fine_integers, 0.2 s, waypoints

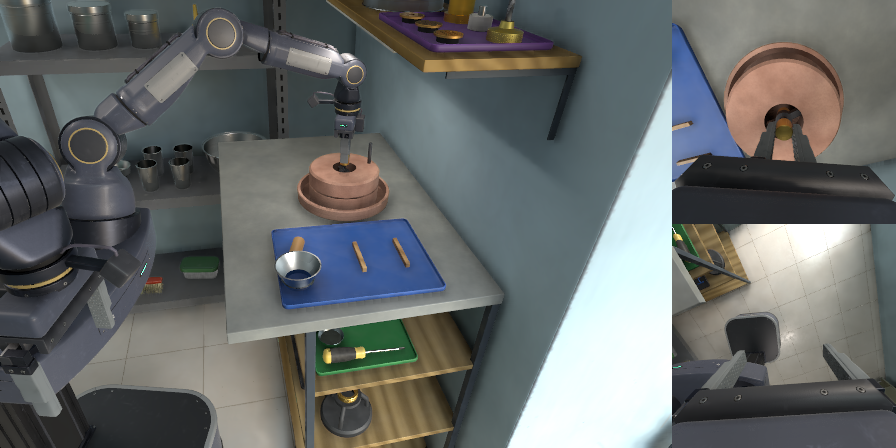R 291 -308 231, 0 0 -100, 0 -100 0, 110. L 570 470 128, 0 0 -100, 11 99 0, 23. Camera 585 -634 653, -2 83 -56, 100 5 3
29139,-30793,23097,31395,-6,-21,11000,57002,47016,12757,1711,31347,21,2293

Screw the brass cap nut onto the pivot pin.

29136,-30809,23089,31403,-7,-7,11000,56930,46990,12248,1715,31353,17,1780
